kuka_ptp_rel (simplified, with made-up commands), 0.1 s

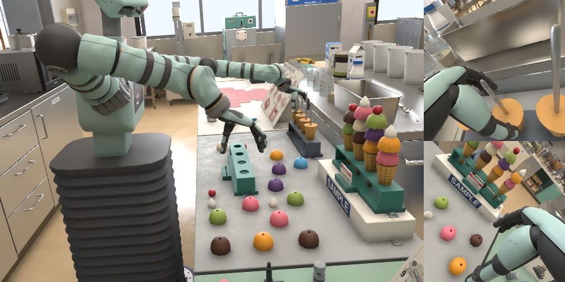R joints 35 122 -39 129 96 -40 53, 399 -393 1062, 1 3 -100, 100 0 1, 81, tips 13 -8 104, 18 86 105, 3 86 105. L joints 75 42 -64 45 75 -55 77, 734 282 954, 17 -29 -94, -87 -50 0, 63, tips 13 -2 104, 18 -77 106, 4 -77 105. Torso joints 274. Base. Camera 317 -1215 1398, 1 94 -35, 100 -3 -6

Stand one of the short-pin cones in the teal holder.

R: PTP_REL {A1 -0.06, A2 -6.54, A3 1.32, A4 -2.16, A5 -1.30, A6 -3.57, A7 0.62}
R: GRIP(72.2)
R: SET_thumb({thumb_x 0.1, thumb_y 0.8, thumb_z 1.8})
R: SET_index({index_x -0.1, index_y 0.7, index_z 1.0})
R: SET_middle({middle_x 0.0, middle_y -3.7, middle_z 0.0})
L: PTP_REL {A1 -0.71, A2 -0.89, A3 0.02, A4 -1.41, A5 -0.58, A6 1.48, A7 -0.89}
L: GRIP(54.8)
L: SET_thumb({thumb_x 0.0, thumb_y -2.3, thumb_z 0.0})
L: SET_index({index_x 0.0, index_y 1.9, index_z 0.0})
L: SET_middle({middle_x 0.0, middle_y 2.5, middle_z 0.0})
